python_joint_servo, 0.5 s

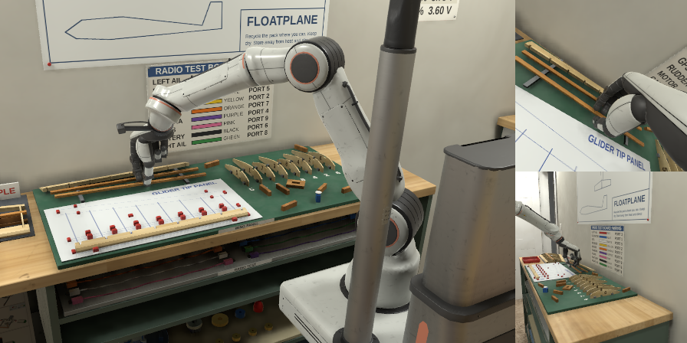R joints -32 27 90 -46 39 47, 692 333 44, 3 0 -100, 100 0 3, 12, tips 22 51 175, 33 84 177, 9 85 177, -14 57 91, -30 56 82. Torso joints 427. Camera -654 720 669, 80 -45 -40, -47 -88 4
arm.servo_j([-0.562, 0.474, 1.570, -0.809, 0.688, 0.824])
arm.gripper.move(0.012)
arm.move_thumb(0.022, 0.051, 0.175)
arm.move_index(0.033, 0.084, 0.177)
arm.move_middle(0.009, 0.085, 0.177)
arm.move_ring(-0.014, 0.057, 0.091)
arm.move_little(-0.030, 0.056, 0.082)
torso.move(0.427)

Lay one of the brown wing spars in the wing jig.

arm.servo_j([-0.558, 0.491, 1.564, -0.809, 0.679, 0.828])
arm.gripper.move(0.018)
arm.move_thumb(0.022, 0.047, 0.176)
arm.move_index(0.034, 0.086, 0.178)
arm.move_middle(0.009, 0.086, 0.179)
arm.move_ring(-0.014, 0.057, 0.094)
arm.move_little(-0.030, 0.056, 0.084)
